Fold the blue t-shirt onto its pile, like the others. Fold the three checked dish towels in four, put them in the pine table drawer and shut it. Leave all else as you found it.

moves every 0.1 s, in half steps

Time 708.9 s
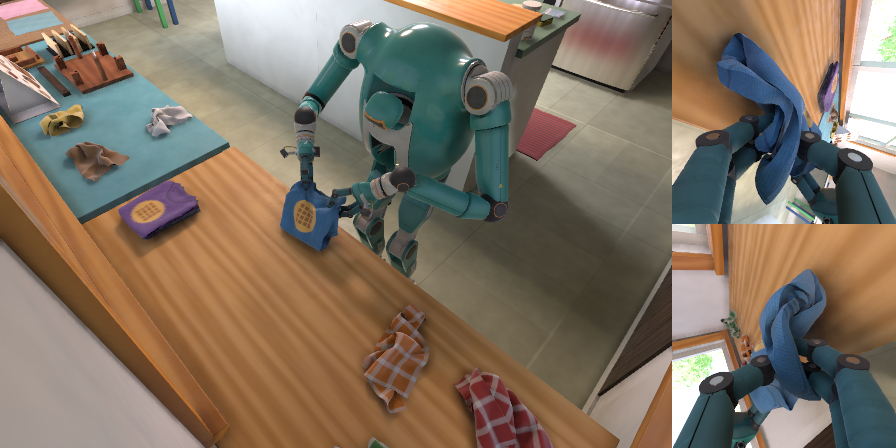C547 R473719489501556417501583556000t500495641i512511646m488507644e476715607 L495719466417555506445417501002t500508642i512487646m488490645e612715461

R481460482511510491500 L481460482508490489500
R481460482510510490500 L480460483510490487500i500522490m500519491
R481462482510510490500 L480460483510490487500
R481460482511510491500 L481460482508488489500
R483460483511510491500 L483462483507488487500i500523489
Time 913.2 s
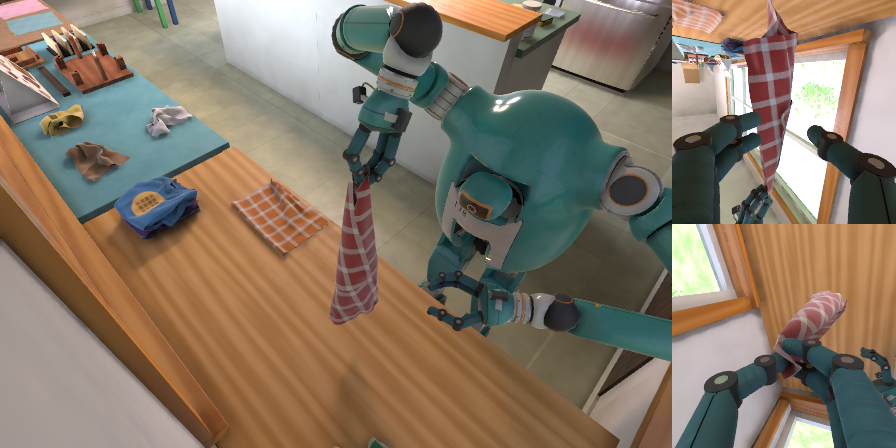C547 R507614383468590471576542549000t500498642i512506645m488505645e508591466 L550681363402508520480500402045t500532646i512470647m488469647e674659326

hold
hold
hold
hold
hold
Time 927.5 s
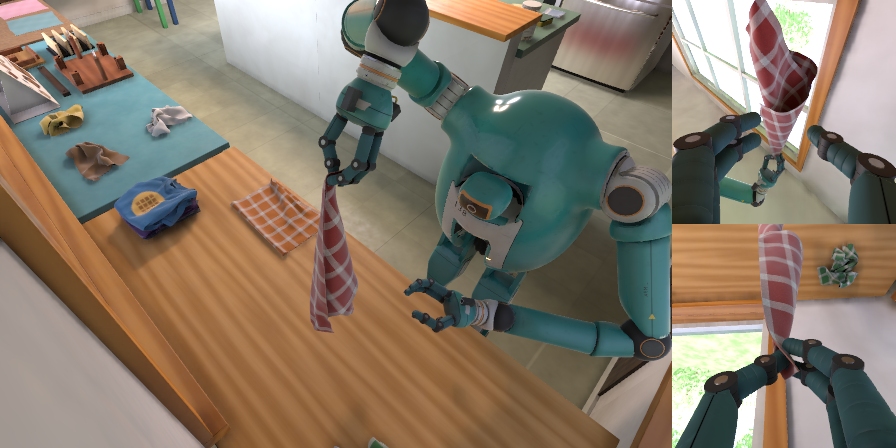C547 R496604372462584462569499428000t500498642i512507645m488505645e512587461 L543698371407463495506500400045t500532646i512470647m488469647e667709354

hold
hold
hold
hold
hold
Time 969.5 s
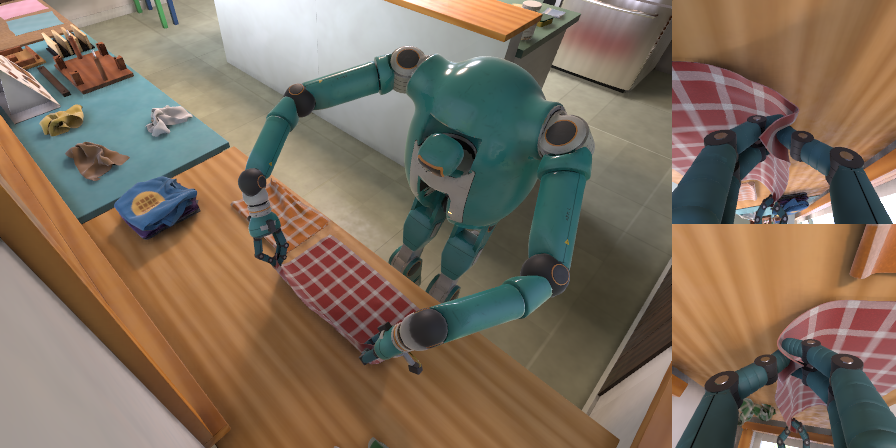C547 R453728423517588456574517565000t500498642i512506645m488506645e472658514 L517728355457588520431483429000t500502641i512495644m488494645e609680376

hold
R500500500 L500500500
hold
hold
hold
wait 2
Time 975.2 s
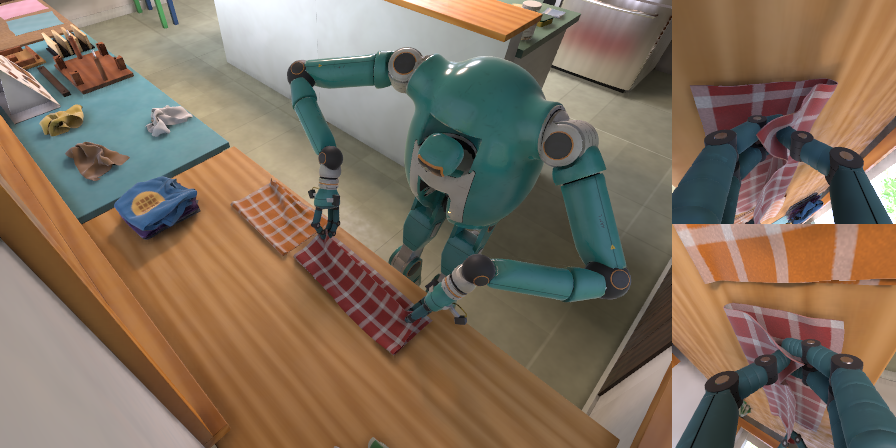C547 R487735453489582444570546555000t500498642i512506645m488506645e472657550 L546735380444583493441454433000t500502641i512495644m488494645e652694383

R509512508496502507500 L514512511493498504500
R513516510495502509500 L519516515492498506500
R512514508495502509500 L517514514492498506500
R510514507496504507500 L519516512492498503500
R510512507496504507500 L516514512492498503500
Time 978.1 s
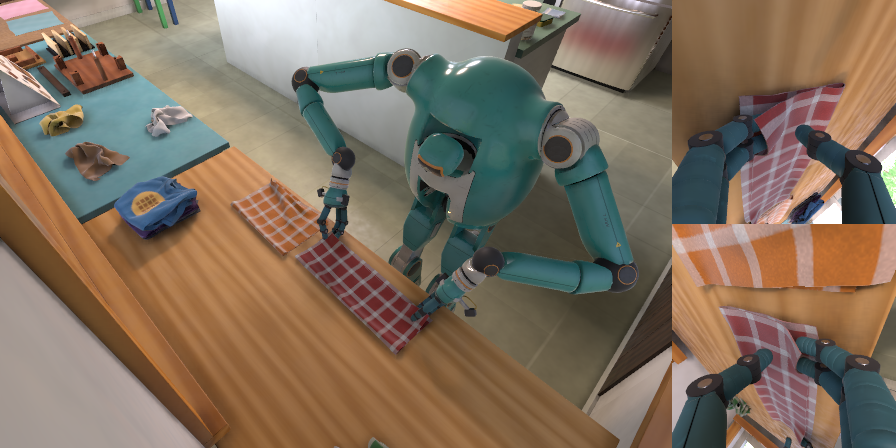C547 R492739457481579442567554551022t500480646i512519647m488519647e475665554 L554739386440579484446446436022t500520645i512481646m488481647e662697390

R513494521501500499500e499486510 L520494511501500499500
R515492522503498497500e499484510 L522492512501500499500
R512492519e502488513 L522492512503500497500
R512490517503500497500t500498500i500501500m500501500e502488510 L520490511501500496500t500502500i500499500m500499500
R506482514510500495500e494474497 L517482508504502490500
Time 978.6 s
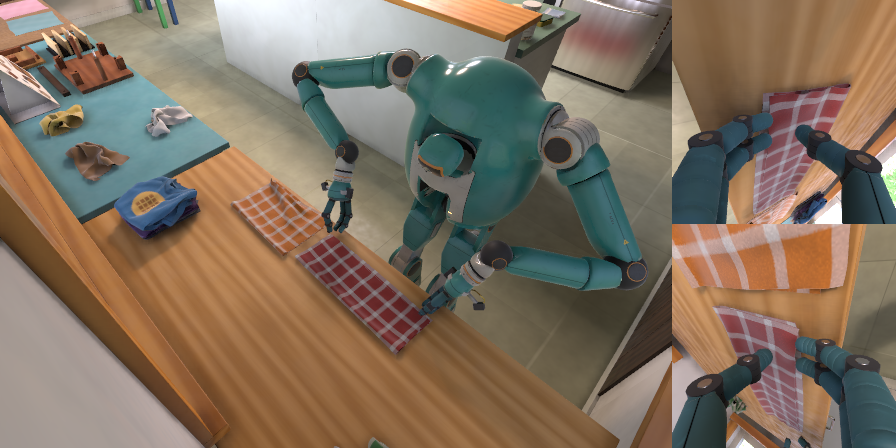C547 R496736463483580443568552552023t500480646i512519647m488519647e475661558 L559736389442580485444448435022t500520645i512481646m488481647e667695390

R505476510518498492500t500498500i500502500m500502500 L514476508508502483500t500502500i500497500m500498500
R504466507522498491500m500502500 L511464505508500477500i500498500
R504454507522498491500t500498500i500503500m500503500 L511454505508500477500t500502500i500497500m500497500
R503446508522498491500t500498500 L513446504508502477500t500502500
R502446507521500492500 L511446505508502477500
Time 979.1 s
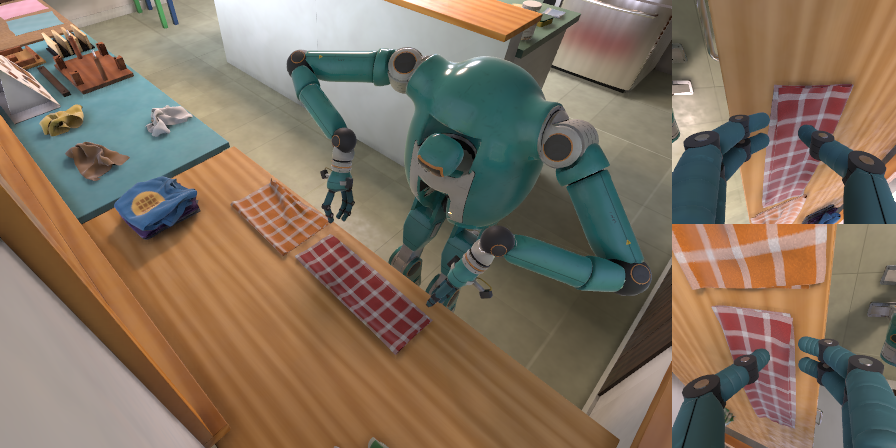C547 R497726466490591459570536561029t500477646i512522647m488522647e472649553 L563726391458590492436464433028t500523646i512478647m488478647e659688381

R500466503514500494500 L507466504
hold
L500500500501500499500
hold
R501500499
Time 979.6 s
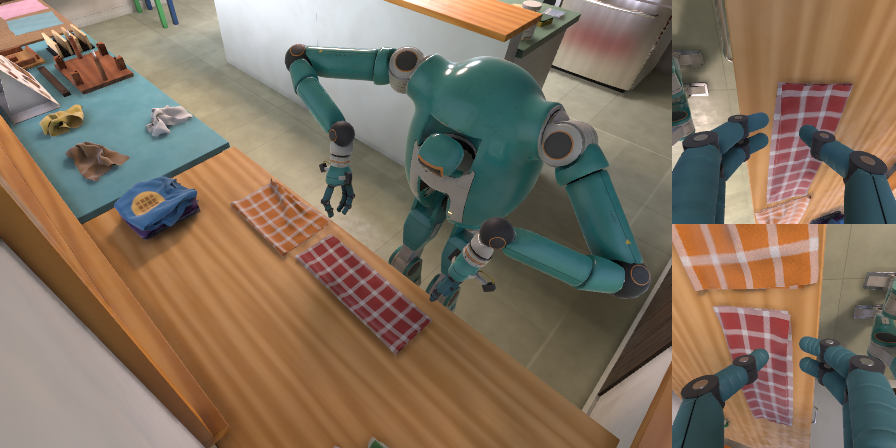C547 R497722466492593464571530563030t500476646i512523647m488523647e471646551 L564722392464593494433470432030t500524646i512477647m488477647e656685379

L500500500
hold
hold
L499500499
hold
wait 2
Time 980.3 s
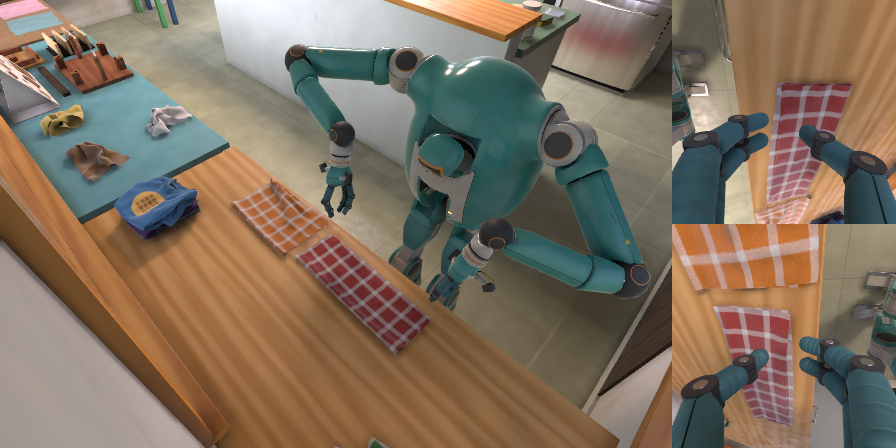C547 R497722466492593464571530563030t500476646i512523647m488523647e471646551 L564722391464593494433470432030t500524646i512477647m488477647e655685379

R498482479t500497500i500502500m500503500 L494480486t500503500i500498500m500498500
R496464455501500501500t500496500i500504500m500504500e490484455 L488462472500500497500t500504500i500496500m500496500
R496458444504500501500t500495500i500504500m500504500 L485458464t500505500i500495500m500496500
R494462442i500503500m500503500 L483462462500500497500m500497500
R494464439503500500500t500496500i500504500m500504500 L482464461500500497500t500504500i500496500m500496500
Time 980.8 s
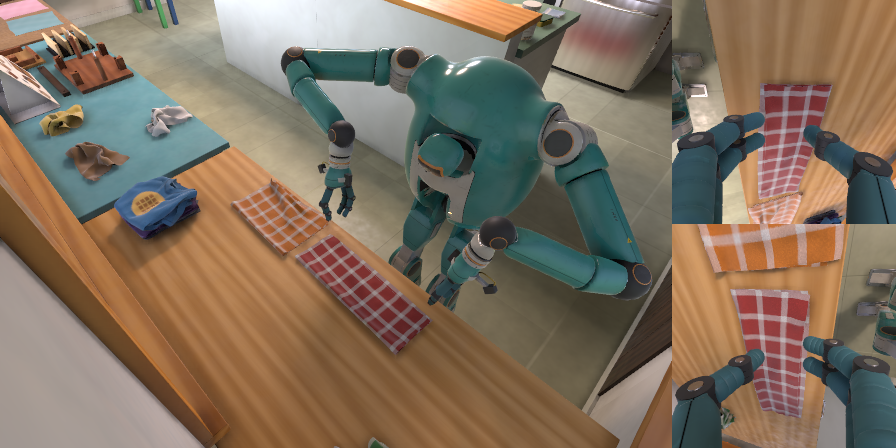C547 R496714455492594466571529564039t500471646i512527647m488527647e469643540 L561714384465594494433471432039t500529646i512472647m488473647e651681375

R494466437503500500500i500504500m500504500 L480466460498500496500t500503500i500497500m500496500
R495470435503500500500t500495500i500505500m500505500 L480470457498500496500t500505500i500495500m500495500
R494474434503500500500t500497500 L477474454500500497500t500503500
R491476431503504500500t500496500i500504500m500504500 L476478453500494497500t500504500i500496500m500496500
R491478428500510500500t500497500i500504500m500503500 L476480450500490497500t500503500i500497500m500496500
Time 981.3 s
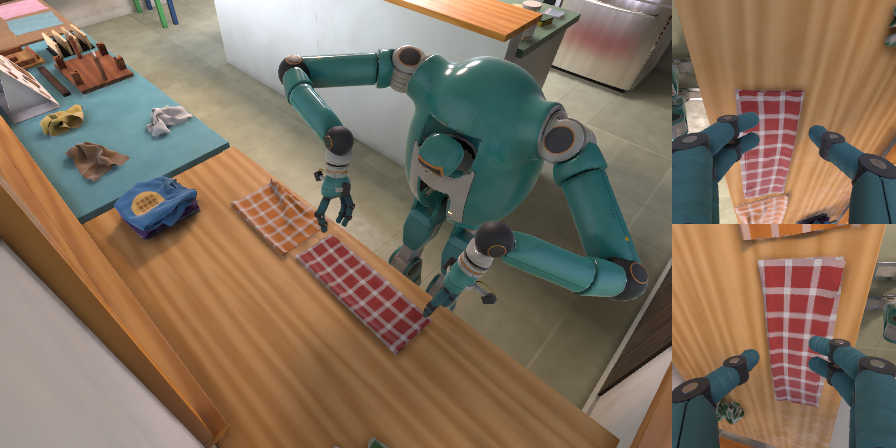C547 R494706437492595469572527564049t500466646i512533647m488533647e469642523 L556706372469595493433473431049t500534646i512467647m488467647e644675371

R492482427500512500500t500497500m500503500e512492432 L473482447499488499500t500503500
R492484424500512497500t500497500i500503500m500503500 L472482446497488497500t500503500i500497500m500497500
R491484420500512497500 L470484441497488497500
R489488418501510499500t500497500i500503500m500503500 L467488439500488497500t500503500i500497500m500497500
R489488413500510500500i500502500 L466488434500488497500t500502500m500498500
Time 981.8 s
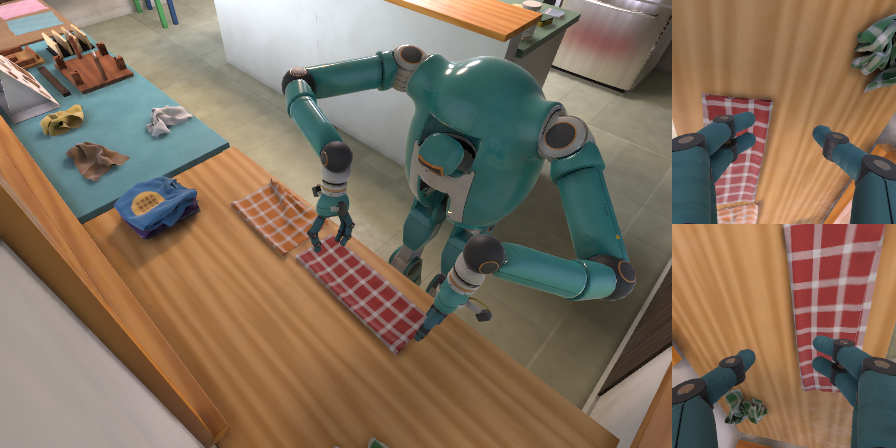C547 R492702416490595471579525556057t500462646i512537647m488537647e474641503 L548701357472596490440474424057t500538646i512464647m488463647e633671369

R491490417499510499500 L467490439497490497500
R494496451 L481496462
R498498484499504501500
R500500500499502501500 L500498500499498501500
hold
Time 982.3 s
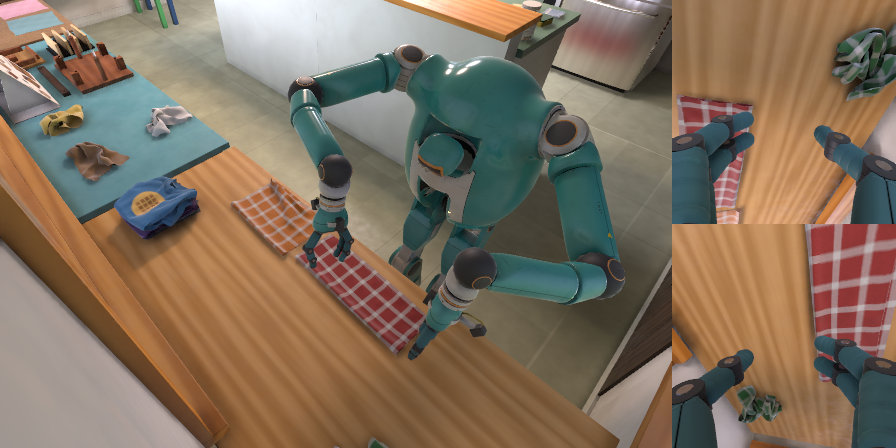C547 R490700404489595471582525551060t500461646i512538647m488538647e478641493 L543700348474596487444474421059t500539646i512462647m488462647e628668368

hold
hold
R499500501
R499500501 L500502500
R497500500
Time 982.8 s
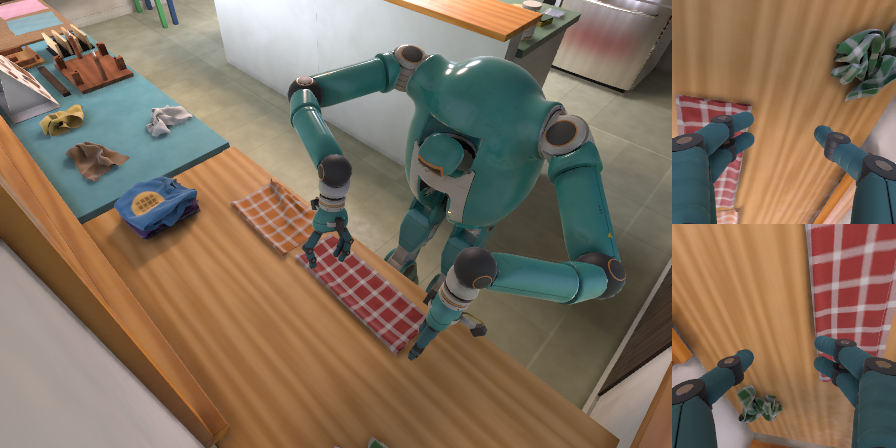C547 R490700405489595471582525551060t500461646i512538647m488538647e478642493 L543700348474596487444474421059t500539646i512462647m488462647e628668368

hold
hold
hold
B501501500
B505505500
B511512500
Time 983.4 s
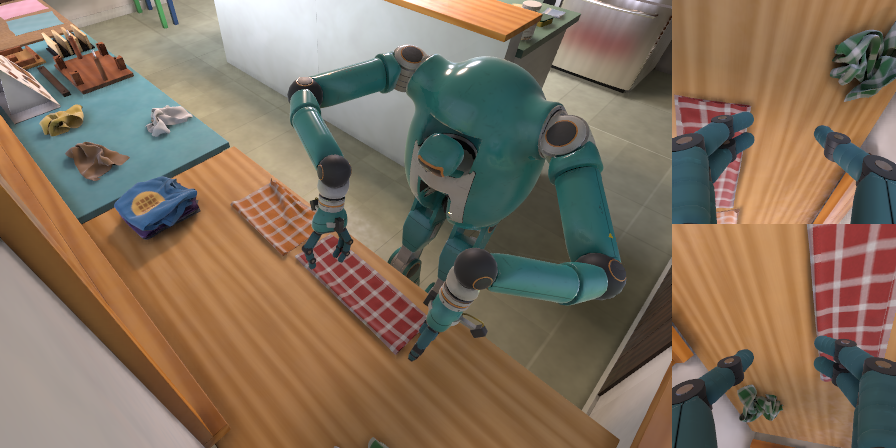C547 R490700403489595471582525551060t500461646i512538647m488538647e478642492 L543700347474596487444474421059t500539646i512462647m488462647e628668367

B517518500
B522523501
B526527501
B529531501
B532534501
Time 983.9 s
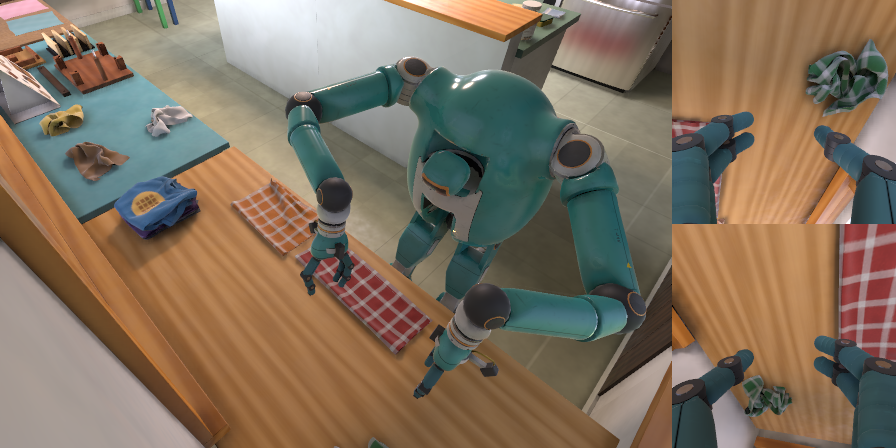C547 R490700383489595471582525551060t500461646i512538647m488538647e478642474 L544700327474596487444474421059t500539646i512462647m488462647e628668349

L500502497 B533535501
B533535501
R500502500 B532534501
B531533500
B529530500
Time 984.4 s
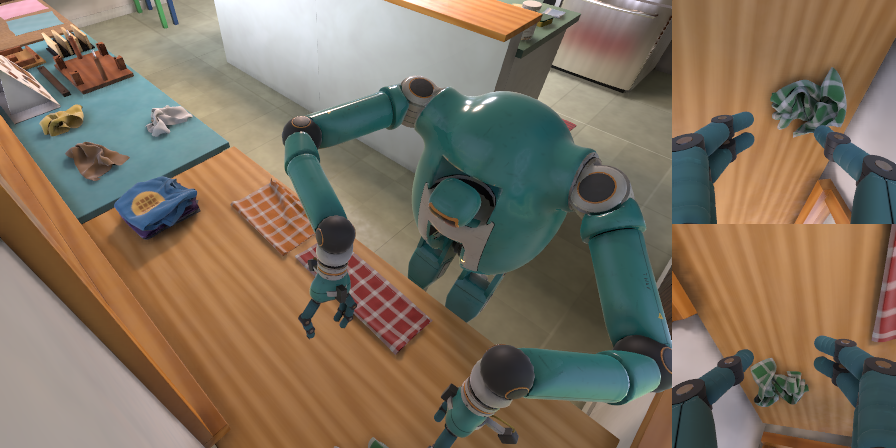C547 R490700357489595471582525552060t500461646i512538647m488538647e478642448 L544700300474596487445474421059t500539646i512462647m488462647e628668323

B525526501
B520522501
B515516500
B510510500
hold
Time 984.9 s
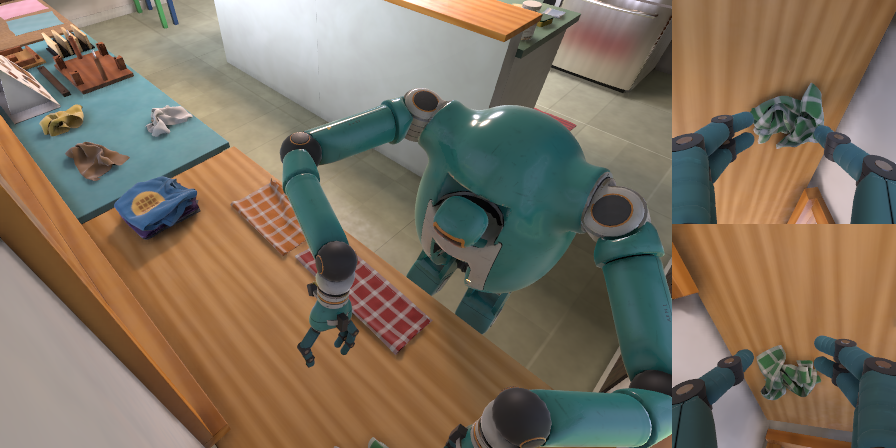C547 R491700343489595471582525552060t500461646i512538647m488538647e478642433 L544700287474596487445474421059t500539646i512462647m488462647e629668308

hold
hold
hold
hold
hold
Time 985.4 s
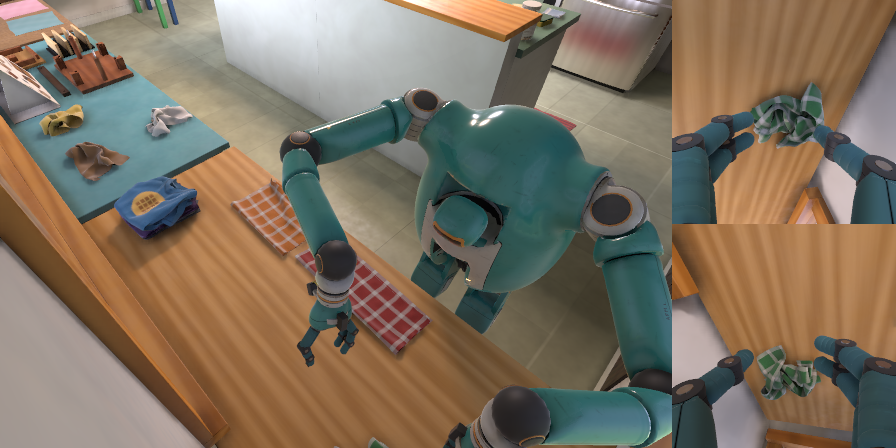C547 R491700344490595471582525552060t500461646i512538647m488538647e478642433 L544700288474596487445474421059t500539646i512462647m488462647e629668308

hold
hold
E501500
E515494
E540484
E563475
